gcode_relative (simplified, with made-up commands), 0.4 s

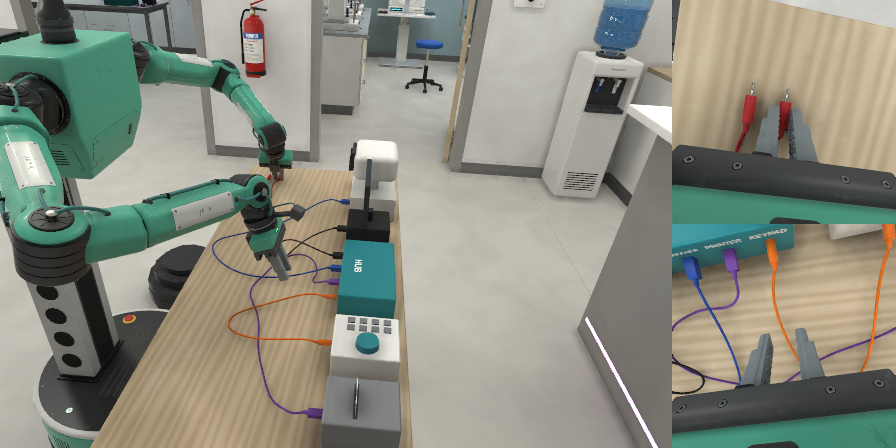R 617 -261 927, 34 0 -94, -1 -100 0, 25. L 481 408 835, 0 43 -90, 100 -1 0, 11. Base. Camera 775 -1108 1573, -5 85 -52, 100 8 4

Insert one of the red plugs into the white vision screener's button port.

T2 G91 G1 X1.3 Y-0.8 Z7.3 A0.0 B-0.1 C-1.3 S0.0
M100 (base) -0.3 0.0 0.0
